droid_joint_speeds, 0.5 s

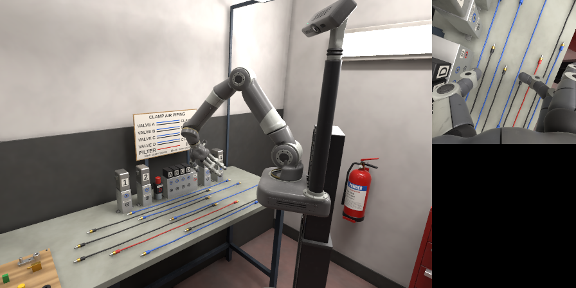R joints 9 30 -1 109 -44 61 -173, 514 -186 178, -19 -35 -92, -96 25 10, 77, tips 0 -60 176, 30 123 158, 0 41 171, -30 123 158. Torso joints 882. Base. Camera 47 1106 720, 29 -92 -27, -95 -30 2

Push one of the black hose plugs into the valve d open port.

[-0.16, 0.36, -0.26, 0.24, -0.64, -0.82, 0.43, 0.75, 0.000, 0.030, -0.026, 0.000, 0.000, 0.000, 0.000, -0.037, -0.008, 0.000, 0.000, 0.000, 0.001, 0.000, 0.000, 0.000]
